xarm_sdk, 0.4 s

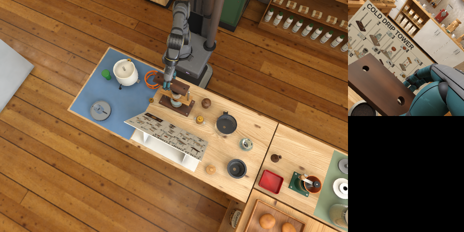R 452 142 307, 0 8 -100, 100 0 0, 53, tips 13 8 104, 18 73 105, 4 73 105. Base. Camera 848 397 1346, -23 -15 -96, -46 89 -3
arm.set_servo_cartesian([452.0, 141.7, 307.0, 179.9, -4.7, 90.0])
arm.set_gripper_position(555)
arm.move_thumb(12.7, 7.7, 104.4)
arm.move_index(18.0, 72.7, 105.3)
arm.move_middle(3.6, 73.1, 105.0)
base.move(0.0, 0.0, 0.0)

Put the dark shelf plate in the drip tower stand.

arm.set_servo_cartesian([441.0, 156.6, 302.2, 180.0, -4.8, 90.1])
arm.set_gripper_position(397)
arm.move_thumb(13.8, 29.4, 101.3)
arm.move_index(17.7, 59.1, 104.4)
arm.move_middle(3.6, 64.5, 104.0)
